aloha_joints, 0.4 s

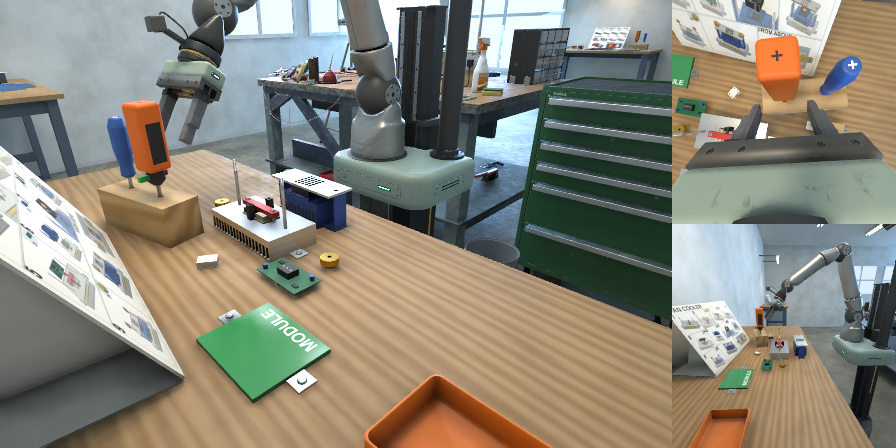R joints 6 14 9 112 13 20 -23, 603 42 169, 56 13 -82, 23 -97 0, 66. Torso joints 502. Base. Camera 874 744 321, -61 -67 -42, -73 68 -2
[0.105, 0.239, 0.153, 1.963, 0.233, 0.350, -0.394, 0.60, 0.502, 0.000, 0.000, 0.000]

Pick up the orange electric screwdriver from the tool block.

[0.031, 0.344, 0.099, 1.822, 0.166, 0.377, -0.298, 0.60, 0.502, 0.000, 0.000, 0.000]
